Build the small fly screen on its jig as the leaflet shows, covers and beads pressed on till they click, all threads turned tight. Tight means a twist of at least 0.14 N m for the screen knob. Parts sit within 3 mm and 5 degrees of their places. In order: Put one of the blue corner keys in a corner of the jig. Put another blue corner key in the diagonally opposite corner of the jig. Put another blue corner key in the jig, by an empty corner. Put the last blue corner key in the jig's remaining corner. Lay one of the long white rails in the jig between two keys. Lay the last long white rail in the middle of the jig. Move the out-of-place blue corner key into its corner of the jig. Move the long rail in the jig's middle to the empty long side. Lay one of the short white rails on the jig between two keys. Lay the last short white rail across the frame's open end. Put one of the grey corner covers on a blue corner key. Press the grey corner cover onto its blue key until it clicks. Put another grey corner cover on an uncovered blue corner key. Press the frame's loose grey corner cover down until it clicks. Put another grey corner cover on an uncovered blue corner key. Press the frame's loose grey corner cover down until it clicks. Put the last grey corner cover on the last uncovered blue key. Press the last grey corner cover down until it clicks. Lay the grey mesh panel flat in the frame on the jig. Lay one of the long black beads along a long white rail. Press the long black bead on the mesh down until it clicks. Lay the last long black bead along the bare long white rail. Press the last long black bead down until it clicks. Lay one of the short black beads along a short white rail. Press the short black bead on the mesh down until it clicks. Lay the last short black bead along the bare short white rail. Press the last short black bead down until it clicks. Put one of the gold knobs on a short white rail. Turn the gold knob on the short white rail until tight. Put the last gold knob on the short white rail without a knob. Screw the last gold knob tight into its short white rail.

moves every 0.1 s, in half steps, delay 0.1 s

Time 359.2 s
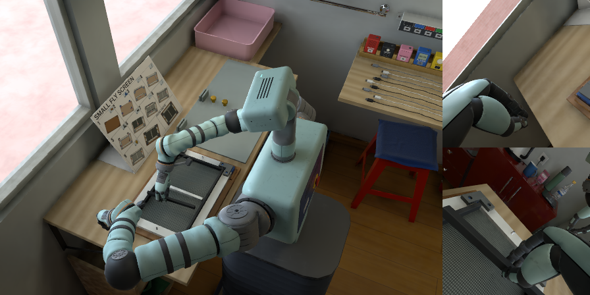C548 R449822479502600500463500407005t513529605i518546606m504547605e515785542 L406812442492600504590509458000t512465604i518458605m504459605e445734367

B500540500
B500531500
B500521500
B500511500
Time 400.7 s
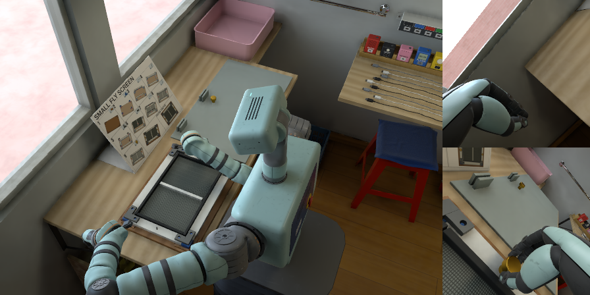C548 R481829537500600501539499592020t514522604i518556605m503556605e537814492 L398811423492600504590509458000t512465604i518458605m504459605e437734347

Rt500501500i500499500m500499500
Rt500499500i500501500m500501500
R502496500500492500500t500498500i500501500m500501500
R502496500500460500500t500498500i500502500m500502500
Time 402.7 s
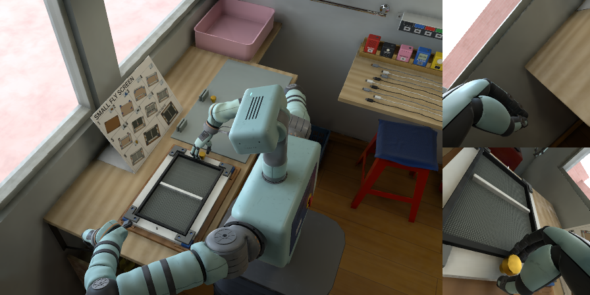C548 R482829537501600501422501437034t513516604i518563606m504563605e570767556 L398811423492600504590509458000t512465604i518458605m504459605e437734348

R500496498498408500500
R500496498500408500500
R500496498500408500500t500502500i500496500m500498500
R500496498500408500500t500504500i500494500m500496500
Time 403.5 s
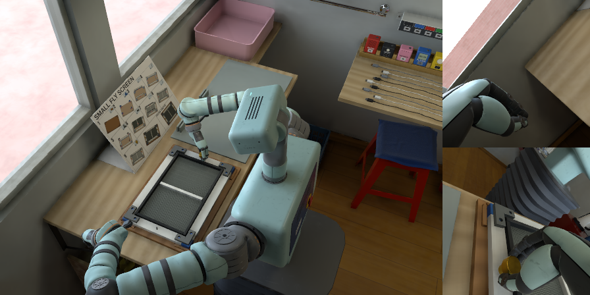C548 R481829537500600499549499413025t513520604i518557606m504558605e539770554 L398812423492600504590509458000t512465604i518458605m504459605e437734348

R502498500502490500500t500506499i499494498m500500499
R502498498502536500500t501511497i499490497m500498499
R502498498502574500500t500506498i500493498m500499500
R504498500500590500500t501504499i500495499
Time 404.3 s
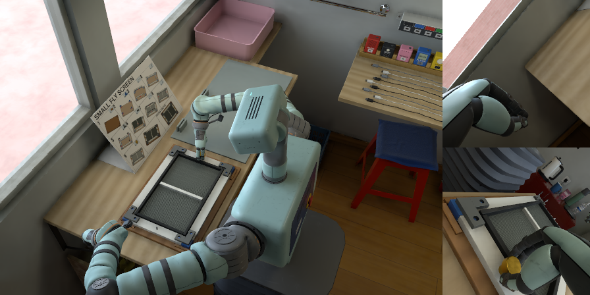C548 R481829537501600501485501401022t512521604i518556606m503557605e552770556 L398811423492600504590509458000t512465604i518458605m504459605e437734347

R502498500500594500500t502511497i499491497m500498499
R502498500500592500500t502512497i499490497e560486500
R502498498502592502500
R502498498502592502500t503514497i500488497m500496500e540494496 Lt500497499
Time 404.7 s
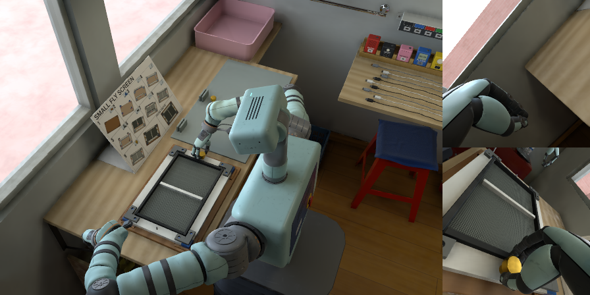C548 R481829537502600501419502441021t512522604i518556605m503556604e567767556 L398812423492600504590509458000t512465604i518458605m504459605e437734348

R502498496500590502500
R502498496500592502500
R500498498500594502500e514574462
R500498500502594502500t503512497i499489497m500497499
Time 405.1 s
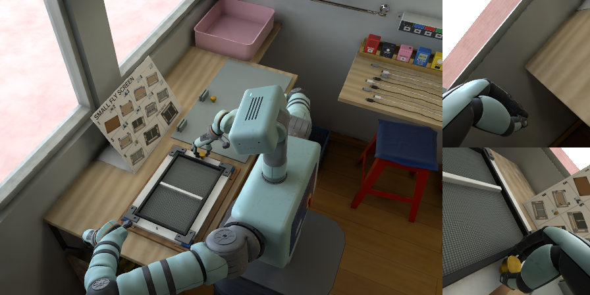C548 R481829536501600500400501497020t512522604i519556606m503556605e574770554 L398811423492600504590509458000t512465604i518458605m504459605e437734348

R500498500502594502500t503511497i499491497m500498498
R500498498502594500500t503509498i499492498m500499499
R500498500502594500500t503508498
R500498500502592500500t503510497i499490497
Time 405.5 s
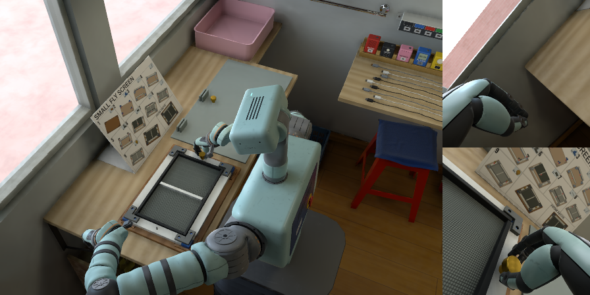C548 R481829537500600499428501569021t513522604i519556606m503556605e571789543 L398812423492600504590509458000t512465604i518458605m504459605e437734348

R500498498502592500500t503513497i499489497m501497499
R500496498504594500500t502514496
R500496500504594498500i499489497
R500496500502594498500t503514496
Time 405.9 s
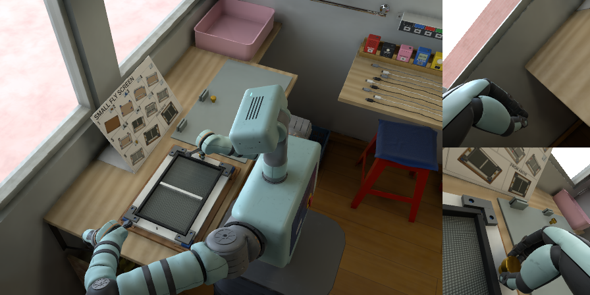C548 R481829537499600500490500599021t513522604i519555606m504555605e557809521 L398811423492600504590509458000t512465604i518458605m504459605e437734348

R500496498502586498500e393518356
R502498494502554498500
hold
hold
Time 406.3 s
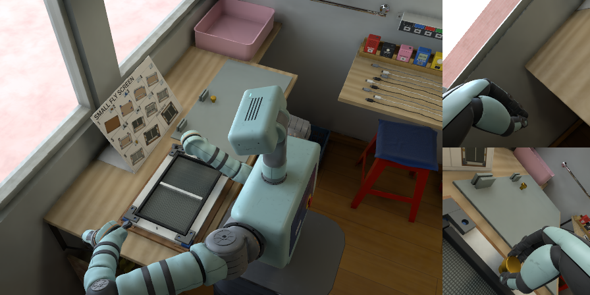C548 R481829537500600500539500592021t513522604i519556606m504556605e538814493 L398812423492600504590509458000t512465604i518458605m504459605e437734348

hold
Rt502510498i499491498
Rt501503499i499497499m500499500
Rt500499500i500501500m500501500e496500492
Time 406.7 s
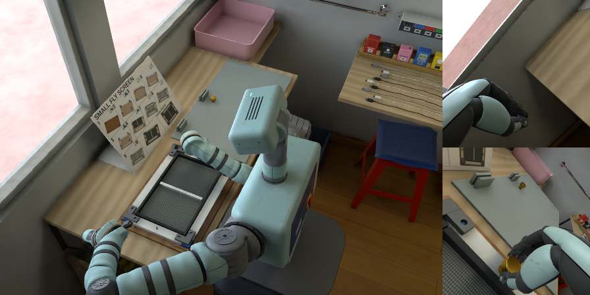C548 R481829537500600500539500592021t513522604i519556606m504556605e537814492 L398811423492600504590509458000t512465604i518458605m504459605e437734347

R502496500500492500500t500499500i500501500m500502500
R502496500500460500500t500498500i500502500m500502500
R502498502500426500500t500498500i500502500m500502500
R502498502500412500500t500495500i500506500m500505500
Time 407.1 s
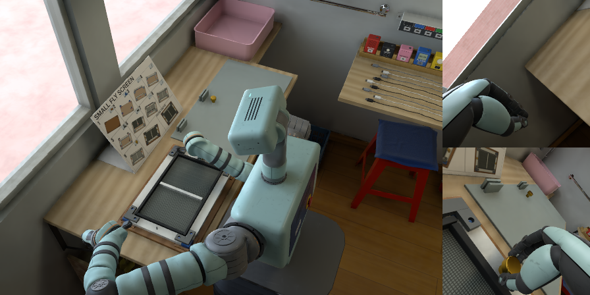C548 R481829537500600501519499598025t513520604i519558606m504558605e541815495 L398812423492600504590509458000t512465604i518458605m504459605e437734347

R504498500498408500500e597460640
R504498498498406500500i499503499
R504498498498406500500
R504498498496408500500
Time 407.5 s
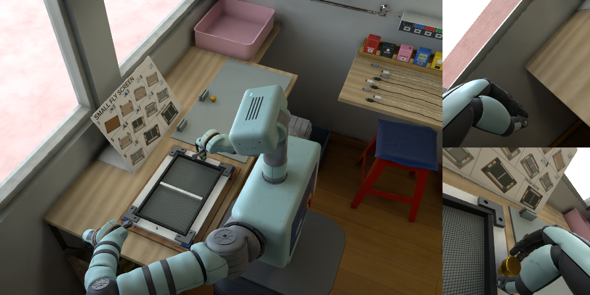C548 R481829537501600502452499588034t513516604i518563605m504563605e561807523 L398811423492600504590509458000t512465604i518458605m504459605e437734347

R504496498496408500500
R502496500498408500500
R502496500498406500500
R502496500496406500500
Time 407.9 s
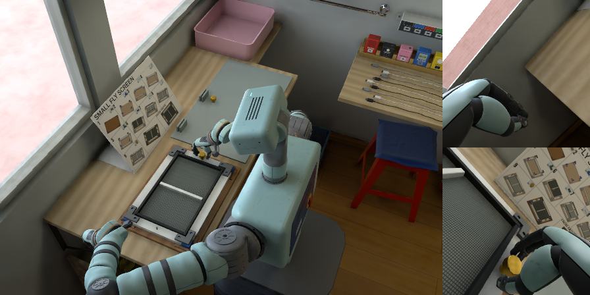C548 R481829536501600501410501544034t513516604i518563605m504563605e574788543 L398811423492600504590509458000t512465604i518458605m504459605e437734348

R502496500496408500500
R502494502498408502500
R500494504498410502500e468458524
R500494504498410500500
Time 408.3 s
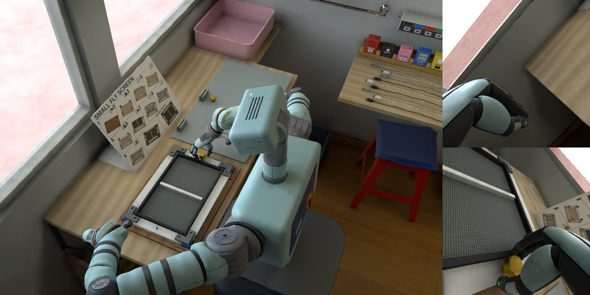C548 R482829537501600501406502467034t513516604i518563605m504563605e574770554 L398811423492600504590509458000t512465604i518458605m504459605e437734348

R500494500498408500500
R500496498498408502500
R498496498498408500500
R500496498500408500500
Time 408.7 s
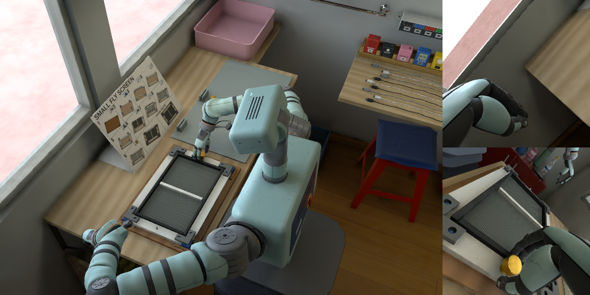C548 R482829537500600501441501419034t513516604i518563605m504563605e564769556 L398812423492600504590509458000t512465604i518458605m504459605e437734348

R500496498500408500500t500503500i500498500m500498500
R502496498500408498500t500505500i500496500m500496500
R502496498502408498500i500496500m500496500
R500496498502408500500t499504500i500496500m500496500
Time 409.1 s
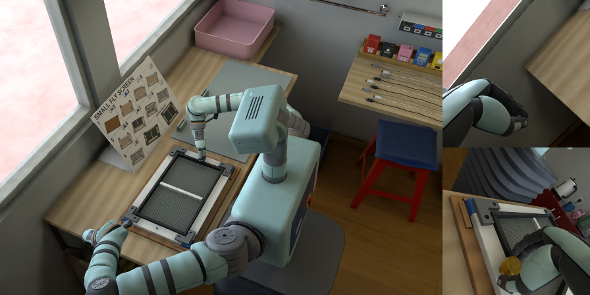C548 R481829537500600499516499401029t513519604i518560605m504560605e547771555 L398812423492600504590509458000t512465604i518458605m504459605e437734348

R500496500502414500500t499503500i500496500m500496500
R500496500502446498500t499499500i500501500m500501500
R502496500502488498500t500504499i500498499m500501500
R504498498502538500500t501509498i500494499m500499500
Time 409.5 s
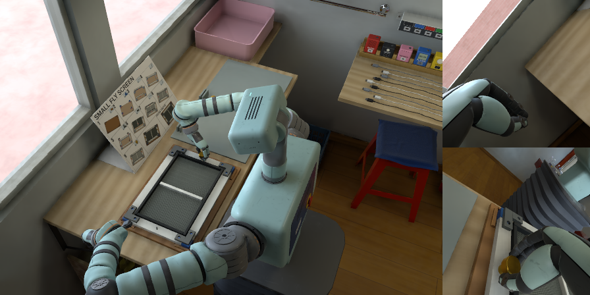C548 R481829537501600500561499420025t513520604i518559605m504558605e535770553 L398812423492600504590509458000t512465604i518458605m504459605e437734348

R504498500502574500500t501515496i500490498m500495499
R504498500500590500500
R502498500500594500500t503513497i499490498m500496499
R502498500500594500500m500496499
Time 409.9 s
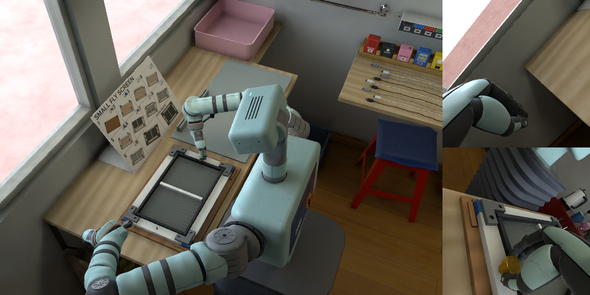C548 R481829537501600500511500401021t511523604i518557605m504556605e544770555 L398811423492600504590509458000t512465604i518458605m504459605e437734347

R502498498502594502500t504513497
R502498498502592502500e578500500
R502498498500592502500
R502500500500594502500
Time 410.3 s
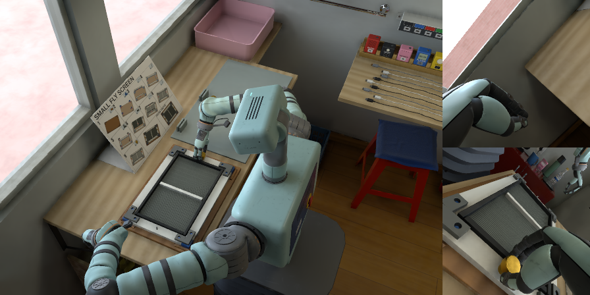C548 R481829537501600501445501417021t512522604i518556605m504556605e561770556 L398812423492600504590509458000t512465604i518458605m504459605e437734348

R502500500500594500500
R502500498500594500500e540494496
R502500496500592502500
R502498496500592502500e526552472
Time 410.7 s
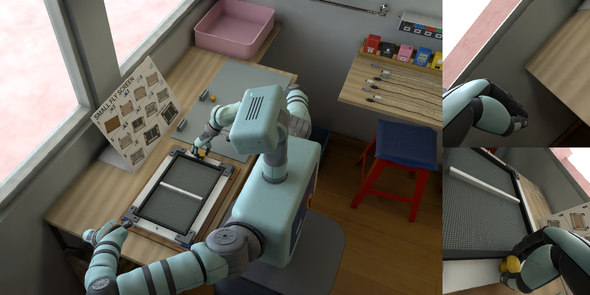C548 R481829537502600501407502464021t512523604i518557605m504556605e572767556 L398811423492600504590509458000t512465604i518458605m504459605e437734348

R500500496502594502500
R500500498502594502500
R500498498502594502500
R500498498502594502500
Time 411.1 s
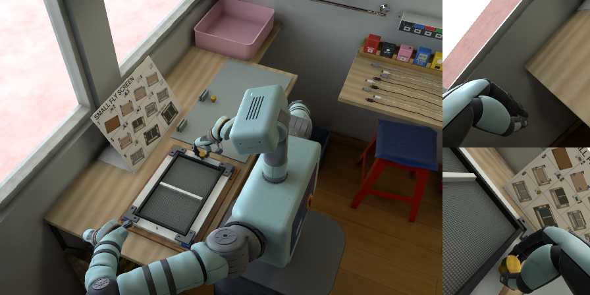C548 R481829537501600500408501540021t512522604i518556605m504556605e575780548 L398811423492600504590509458000t512465604i518458605m504459605e437734348

R500498498502594502500
R500498500502594500500
R498498498502594500500
R498498498502594500500
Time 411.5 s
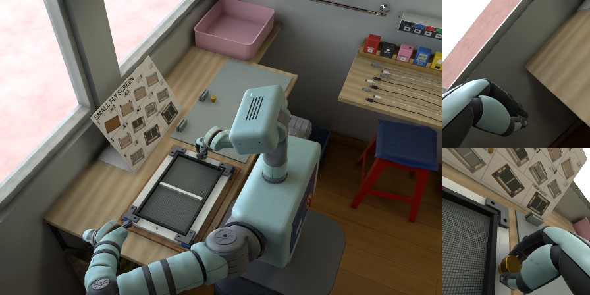C548 R481829537500600499456501590021t512522604i518556605m504555605e565800533 L398811423492600504590509458000t512465604i518458605m504459605e437734348

R500498500502594500500
R500498500502594500500
R500498498502588500500
R500498496502554498500
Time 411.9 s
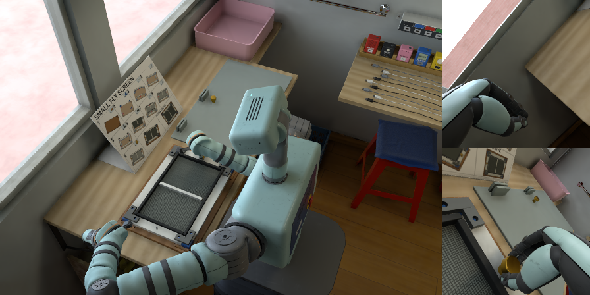C548 R481829537499600499524501597021t511522604i518556605m503555605e545814503 L398811423492600504590509458000t512465604i518458605m504459605e437734348

R502498498502518498500
R502500500502504500500
Rt505512497i500491497m500497499
R502498500t504509498i500494498m500498499
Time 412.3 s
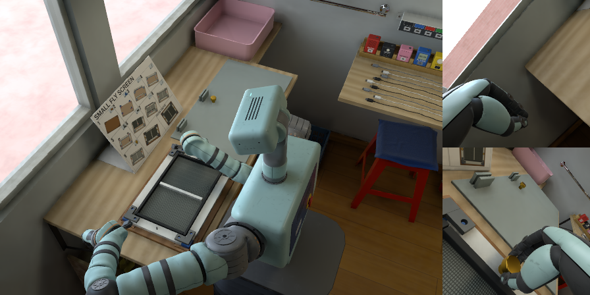C548 R481829537500600500539500592021t512522604i518557606m503556605e537814493 L398811423492600504590509458000t512465604i518458605m504459605e437734348

Rt501503500i500498500m500499500e496500492
Rt499500500i499500500m500501500
R502498500500498500500t499499500i500501500m500501500
R502498500500492500500t500498500i500501500m500502500
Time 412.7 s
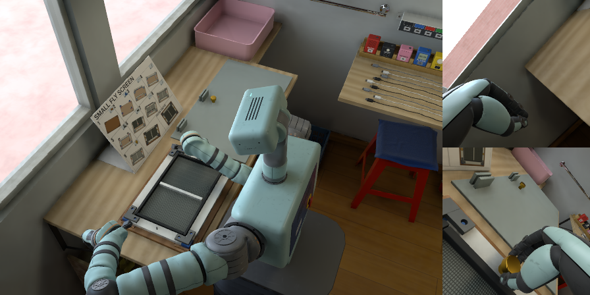C548 R481829536500600500539500592023t511522605i518558606m503557605e537814492 L398812423492600504590509458000t512465604i518458605m504459605e437734348

R502498502500464500500t500497500i500502500m500503500
R502498502500434500500t500495500i500505500m500505500
R504498500500418500500t501496500
R504498500498414500500t501497500i500503500
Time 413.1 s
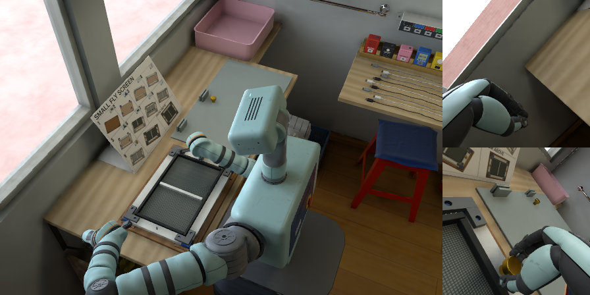C548 R481829537501600501505499600031t511518604i518562606m503561605e545815501 L398812423492600504590509458000t512465604i518458605m504459605e437734348

R504498500498414500500
R502496500498416500500
R502496500498416500500i500499500
R502496498498414502500e562410598
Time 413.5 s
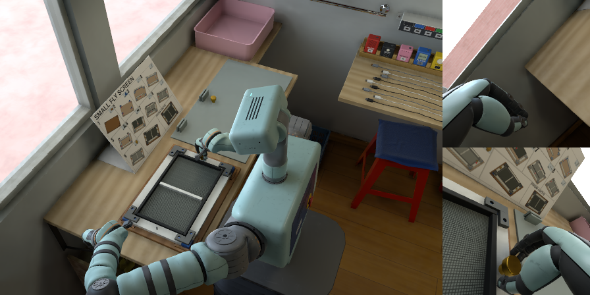C548 R481829537501600501445499583034t512516604i518563606m503563605e564805526 L398811423492600504590509458000t512465604i518458605m504459605e437734348

R504496498498414502500
R504496500498416500500t500503500i500496500m500497500
R502496502498416500500t500505500i500494500m500495500
R500496500498414500500i500494500m500495500
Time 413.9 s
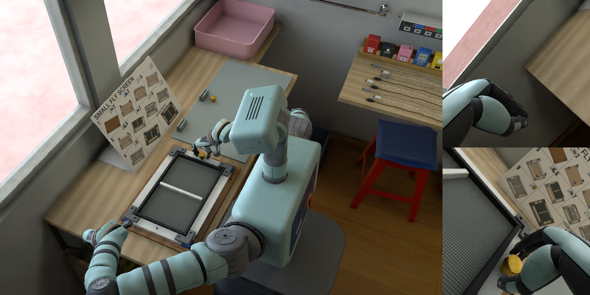C548 R481829536501600501409500541033t512516604i518562606m503562605e575787544 L398811423492600504590509458000t512465604i518458605m504459605e437734348

R500496500498414500500t500505500i500498500m500495500
R502494502498422500500t500501500i500498499m500500499e482438534
R500494502498452502500t501506498i500494498m500499499
R500494500498490502500t501511497i500490497m500498499
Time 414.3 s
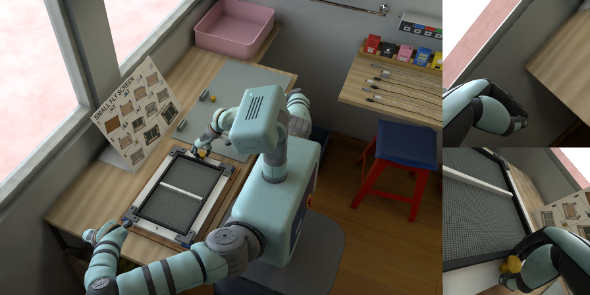C548 R481829537501600501403501475024t512521605i518558605m503557605e574770554 L398812423492600504590509458000t512465604i518458605m504459605e437734348

R502496498498532500500
R502496496500564500500t500505499i499494499m500499500
R500494498502580502500t502507499i499493499e510564466 Lt501497499
R500494500502584502500t503508498
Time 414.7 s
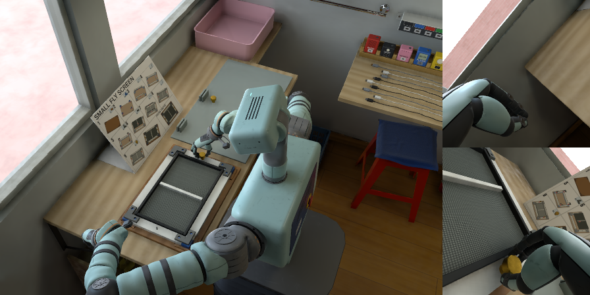C548 R481829536501600500400501497022t511522604i518557605m503556605e575773552 L398811423492600504590509458000t512465604i518458605m504459605e437734348

R500496500500584502500t503510497i500492497m500498499
R500496498500582500500t503512497i499491497
R500496498502584500500t503512497i499490497m500497499
R500494498502584500500t503514496i499489497m500497499
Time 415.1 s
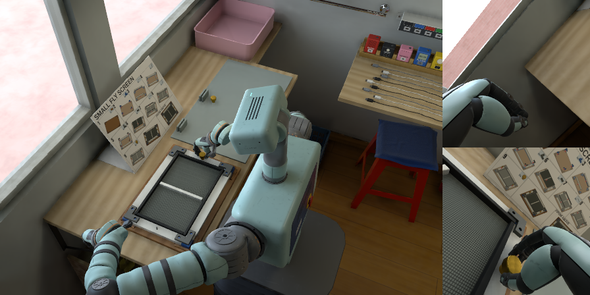C548 R481829537500600499422501562021t511522604i518556605m503556604e573789543 L398811423492600504590509458000t512465604i518458605m504459605e437734348

R500494498502582500500
R500494498502580500500
R500494498502574500500
R500496498502566498500
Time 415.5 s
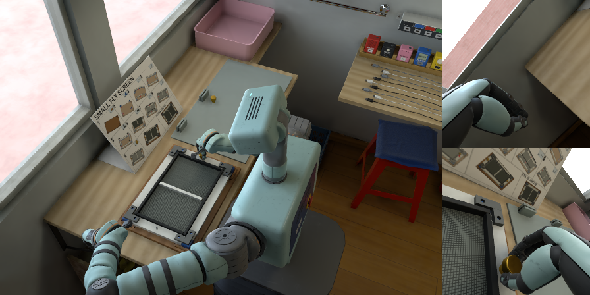C548 R481829537499600499471500596021t511522604i518556605m503556604e561807525 L398812423492600504590509458000t512465604i518458605m504459605e437734348

R500496498502562498500
R502496498502562500500t505513496
R502496500502562500500
R500496498502558498500t508513497m500496499
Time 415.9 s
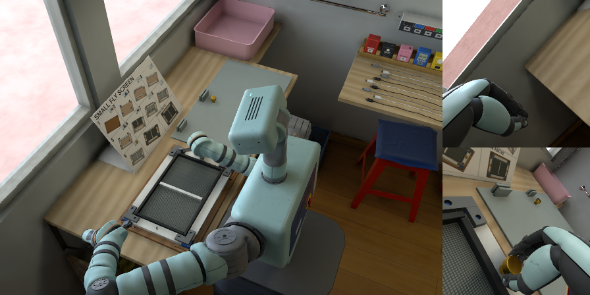C548 R481829537499600500518500598020t509522603i518556605m503556604e547815502 L398812423492600504590509458000t512465604i518458605m504459605e437734348

R502496496500536498500
R502496498500514500500
R502496500
hold
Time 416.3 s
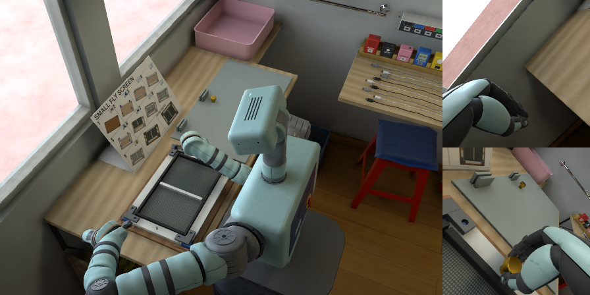C548 R481829536500600500540500592020t512523604i518555605m503556604e537814492 L398812423492600504590509458000t512465604i518458605m504459605e437734348

hold
hold
R502494500
hold
hold
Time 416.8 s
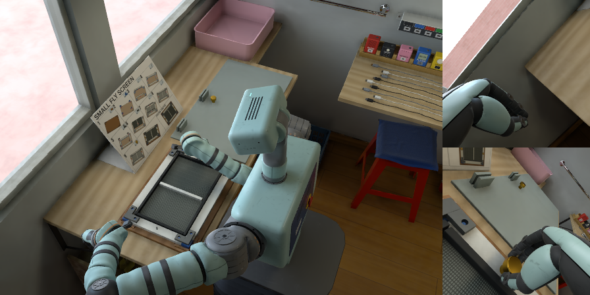C548 R481829536500600500539500592020t512523604i518555605m503556604e537814492 L398812423492600504590509458000t512465604i518458605m504459605e437734347

hold
Rt503507499i499495499m500498499
R502494500500500500500t499500500i500499500m500499500
R504494500t500499500i500501500m500501500
R504494500500492500500t500499500i500502500m500502500
R504494500500460500500t500498500i500502500m500503500
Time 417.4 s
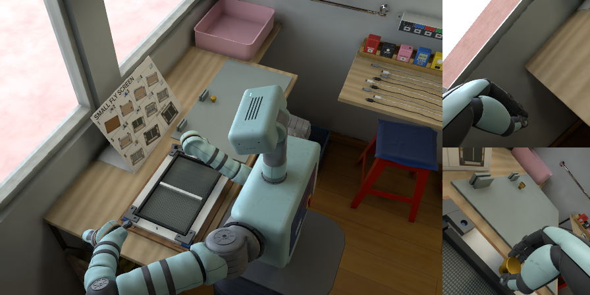C548 R481829537500600500538500592023t511521604i518557605m503557605e537814491 L398812423492600504590509458000t512465604i518458605m504459605e437734347

R504496502500428500500t501500500i499499500m501498500e582500598
R504498502500412500500t502505499i499496499m501498500
R504500500498414500500t502512498i499492498m501496499
R504500498496446500500t501516496i500490497m500496499e556466588
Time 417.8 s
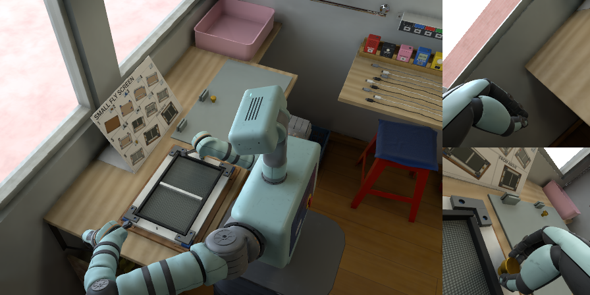C548 R481828537500600502486498599023t513521604i518557605m503557605e552813509 L398811423492600504590509458000t512465604i518458605m504459605e437734347

hold
Ri500490497
R502498498500504500500t497513497 Lt500497499
R502498500500526500500m501496499
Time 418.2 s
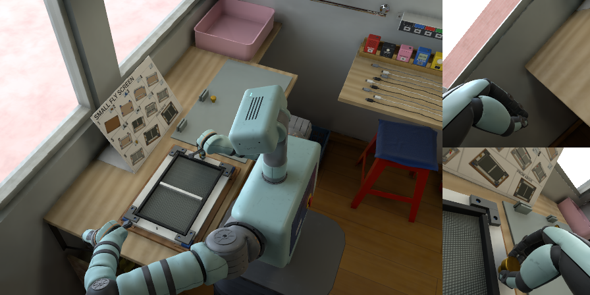C548 R481828536500600500472500596020t515523604i518556605m503556605e559809520 L398812423492600504590509458000t512465604i518458605m504459605e437734348

R502498500500548500500
R502498498500558500500
R502498498500562500500
R502498500502562500500t503513496i499492498m500495498
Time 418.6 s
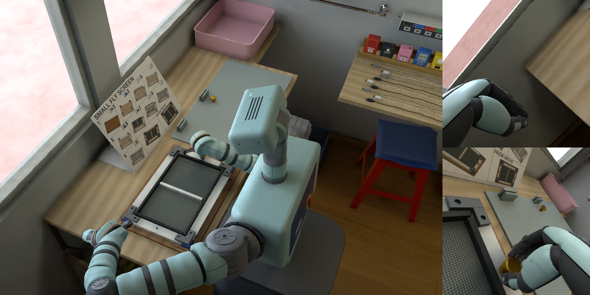C548 R481828537500600500507500600020t509523604i519555605m504557605e549814506 L398812423492600504590509458000t512465604i518458605m504459605e437734348

R504498500502558500500e436496434
R506498498502538500500t509513496m500493497
hold
hold
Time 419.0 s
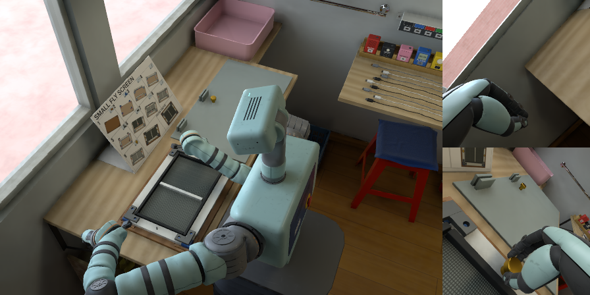C548 R480829537500600500539500592019t510525603i520554605m504559605e537814492 L397812423492600504590509458000t512465604i518458605m504459605e437734347

R504496500500500500500t505511497i498493498m500491497
R504496500
hold
hold
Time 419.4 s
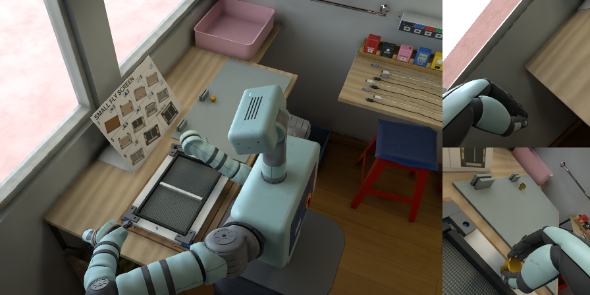C548 R480828537500600500539500592019t511525604i519554605m504559605e536814492 L398812423492600504590509458000t512465604i518458605m504459605e437734347

Rt504510498i498494499m500493498
Rt502504499i499498499m500497499
Rt500499500i500501500m500501500
Rm500501500
Rt500498500i500501500m500502500
Rt500498500i500501500m500502500
Rt500496500i500503500m500504500
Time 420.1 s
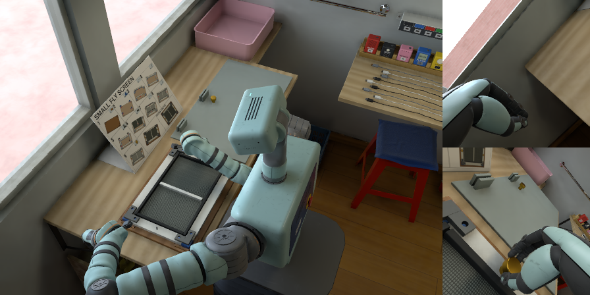C548 R481828537500600500539500592024t512522604i519557605m504561605e536814492 L398811423492600504590509458000t512465604i518458605m504459605e437734347

Ri500504500m500502500
Rm500500499
Rt500497500i499503500m500499500
Rt501498500
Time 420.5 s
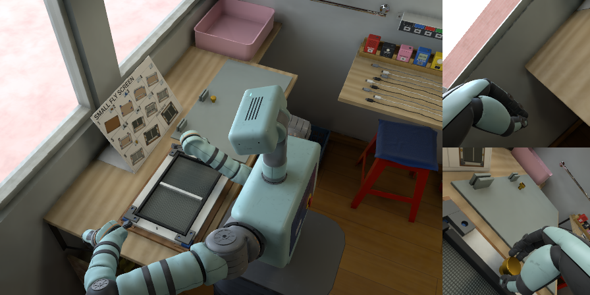C548 R481828537500600500539500592030t511519604i520561605m504563605e536814492 L398812423492600504590509458000t512465604i518458605m504459605e437734348

Rt501498500
Rt501498501i499501500
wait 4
R502500500m499500500
R502500500500502500500
hold
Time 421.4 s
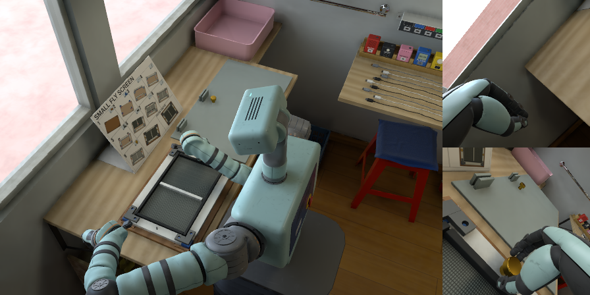C548 R481829536500600500539500592034t512515605i518563605m504563605e536814492 L398812423492600504590509458000t512465604i518458605m504459605e437734348

hold
R506498500
R510498502500494500500
R508498502500462500500
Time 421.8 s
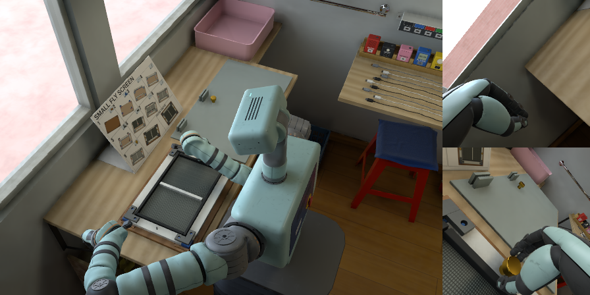C548 R481829536500600500539500592034t512515605i518563605m503563605e536814491 L398812423492600504590509458000t512465604i518458605m504459605e437734348

R504498502500426500500t500504500i500498500m500497500e584500600
R504498502500410500500t500506500i500496500m500495500
R506500500498414500500t500506500i500495500m500495500
R504500498496446500500t500505500i500496500m500495500e556466588
